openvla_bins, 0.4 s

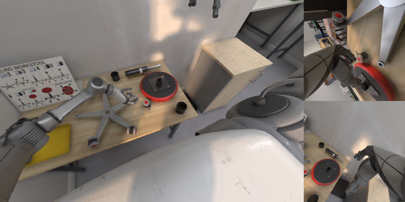R 188 -345 414, 0 54 84, -42 -76 49, 104, tips 9 -10 133, 26 112 135, 7 113 135, -11 43 72. L -126 -43 745, 60 -29 75, -52 -85 9, 64, tips 12 -10 133, 26 -91 135, 7 -91 135, -11 -43 71. Base. Head -25 57. Camera 1412, 0 -54 -84

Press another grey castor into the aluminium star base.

128 128 128 128 128 128 255 128 128 128 128 128 128 128 128 128 128 128 128 141 123 116 76 106 108 159 128 128 128 128 128 128 128 128 128 128 128 128 128 128 128 128 128
